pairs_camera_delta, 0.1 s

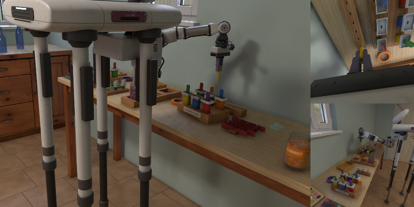R 349 -190 1636, -5 95 32, -78 17 -61, 6. Base. Camera 1407, 4 -95 -31

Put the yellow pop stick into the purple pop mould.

position x=-24 y=+4 z=-43 rotation rx=-0.4 ry=+1.8 rz=+1.1 grip=-6 | base forward=+0 left=+0 turn_left=+0.0
